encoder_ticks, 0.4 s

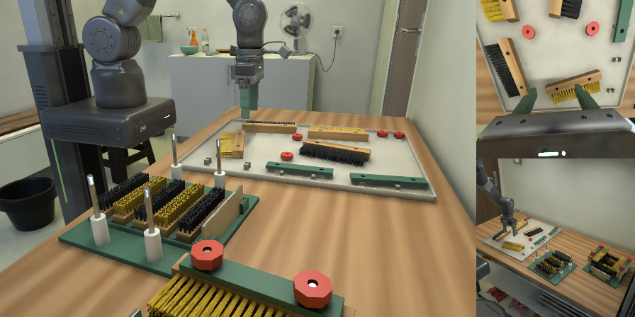R joints -9 37 107 0 36 7, 455 -2 95, 0 0 -100, 4 -100 0, 76. Torso joints 434. Base. Camera 693 -799 301, -30 88 -38, 95 32 -1
1942,2467,3267,2045,2460,2130,76,434,0,0,2048

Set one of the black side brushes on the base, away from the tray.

1810,2526,3217,2048,2450,2201,76,434,0,0,2048
